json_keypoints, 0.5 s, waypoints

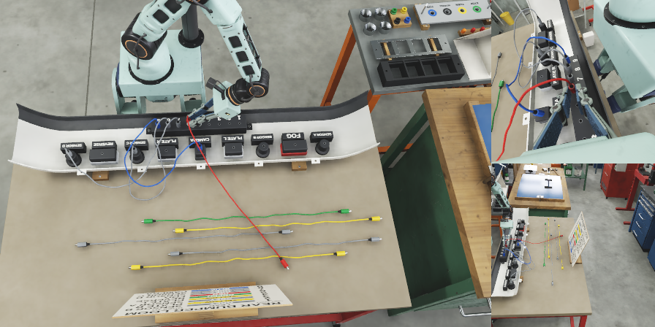R 214 132 92, 0 -71 -71, -100 0 0, 14. Base. Camera 964 183 1397, -41 7 -91, 8 100 5
{"arm": {"points": [213.1, 216.5, 177.2, 230.3, 131.9, 92.2, 196.7, 131.8, 92.1]}, "base": [0.0, 0.0, 0.000]}

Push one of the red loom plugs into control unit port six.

{"arm": {"points": [213.4, 216.3, 165.0, 223.8, 131.8, 79.9, 203.8, 131.8, 79.8]}}
